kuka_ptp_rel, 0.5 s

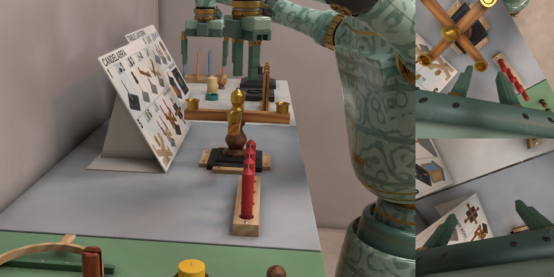R joints 129 62 -96 102 -121 125 -73, 517 -339 202, 0 0 -100, -94 34 0, 110. L joints 137 29 -98 102 -99 112 -121, 490 99 242, -1 -1 -100, -40 91 0, 44. Torso joints 172. Base. Camera 732 1191 432, -14 -95 -29, -99 14 1

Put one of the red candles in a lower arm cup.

R: PTP_REL {A1 -0.01, A2 0.06, A3 -0.01, A4 0.00, A5 0.01, A6 -0.03, A7 -0.05}
L: PTP_REL {A1 -7.14, A2 13.18, A3 -3.24, A4 9.26, A5 -7.80, A6 -4.73, A7 35.67}
